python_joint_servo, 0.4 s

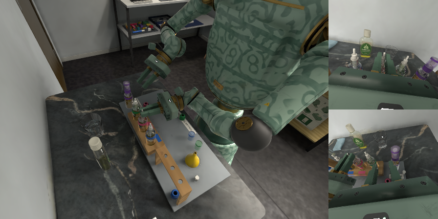R joints 26 46 -55 137 19 -87 86, 444 -154 160, 81 16 -56, 19 -98 0, 32. L joints 66 11 -114 99 4 -113 149, 500 -14 141, 99 -14 -7, -14 -99 0, 11. Torso joints 321. Base. Camera 645 369 607, -35 -57 -74, -88 47 6
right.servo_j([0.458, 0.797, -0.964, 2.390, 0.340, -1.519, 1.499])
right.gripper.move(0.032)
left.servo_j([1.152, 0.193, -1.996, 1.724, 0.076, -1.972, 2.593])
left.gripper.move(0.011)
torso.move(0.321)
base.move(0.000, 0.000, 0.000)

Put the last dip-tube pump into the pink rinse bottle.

left.servo_j([1.152, 0.192, -1.996, 1.721, 0.075, -1.970, 2.594])
left.gripper.move(0.032)
